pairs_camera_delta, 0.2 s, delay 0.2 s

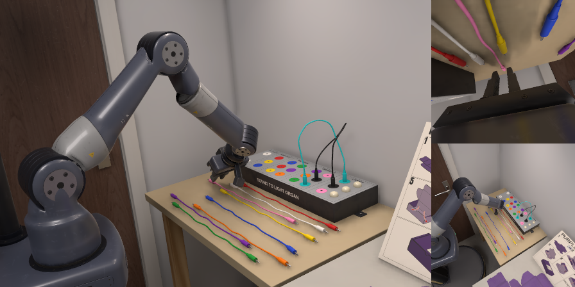R 7 101 1410, -32 49 81, -84 25 -48, 19. Base. Camera 554, -11 -95 -30

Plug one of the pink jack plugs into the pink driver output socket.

position x=-14 y=+4 z=+29 rotation rx=-0.2 ry=-0.8 rz=-0.2 grip=-3 | base forward=+0 left=+0 turn_left=+0.0
